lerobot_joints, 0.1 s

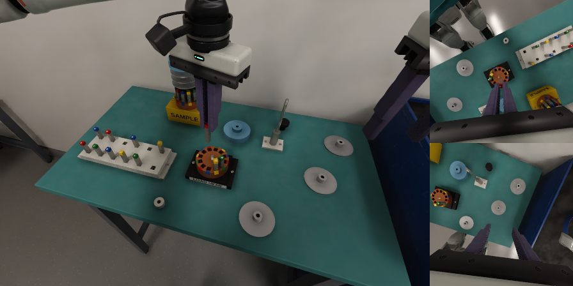R joints 113 56 -87 108 109 -107 54, 404 -269 228, 0 0 -100, 0 -100 0, 60. L joints 109 17 -95 87 107 -92 41, 461 44 170, 0 1 -100, 47 88 1, 9. Torso joints 346. Base. Head 5 49. Camera 148 6 462, 66 5 -75, 8 -100 0
{"right_j1.pos": 113.1, "right_j2.pos": 56.5, "right_j3.pos": -87.5, "right_j4.pos": 107.6, "right_j5.pos": 109.4, "right_j6.pos": -106.9, "right_j7.pos": 54.3, "right_grip.pos": 47, "left_j1.pos": 108.5, "left_j2.pos": 17.3, "left_j3.pos": -95.0, "left_j4.pos": 87.1, "left_j5.pos": 107.3, "left_j6.pos": -92.2, "left_j7.pos": 41.2, "left_grip.pos": 7, "t1.pos": 345.8, "forward.pos": 0.0, "left.pos": 0.0, "turn_left.pos": 0.0, "pan.pos": 4.6, "tilt.pos": 48.6}

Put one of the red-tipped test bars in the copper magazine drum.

{"right_j1.pos": 113.1, "right_j2.pos": 56.4, "right_j3.pos": -87.4, "right_j4.pos": 107.5, "right_j5.pos": 109.5, "right_j6.pos": -106.9, "right_j7.pos": 54.3, "right_grip.pos": 47, "left_j1.pos": 107.8, "left_j2.pos": 12.5, "left_j3.pos": -96.8, "left_j4.pos": 85.7, "left_j5.pos": 107.5, "left_j6.pos": -88.7, "left_j7.pos": 59.5, "left_grip.pos": 0, "t1.pos": 345.2, "forward.pos": -0.3, "left.pos": 0.0, "turn_left.pos": 0.0, "pan.pos": 4.7, "tilt.pos": 48.6}
